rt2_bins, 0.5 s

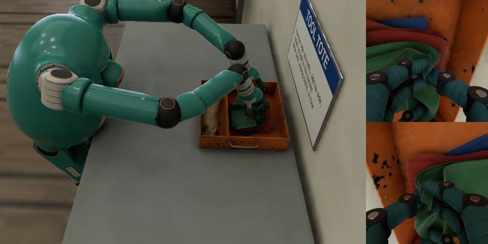R 709 -52 74, 45 11 -88, -89 6 -45, 0, tips 0 -8 145, 12 4 146, -12 4 147. L 709 31 76, 46 -12 -88, 89 5 46, 0, tips 0 8 145, 12 -5 144, -12 -4 146. Base. Camera 466 -1039 1022, -3 70 -71, 100 5 0

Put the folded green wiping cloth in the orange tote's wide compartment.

0 133 128 117 128 121 127 255 128 128 128 128 128 128 128 128 128 134 128 117 128 120 129 255 128 128 128 128 128 128 128 128 128 128 128 128
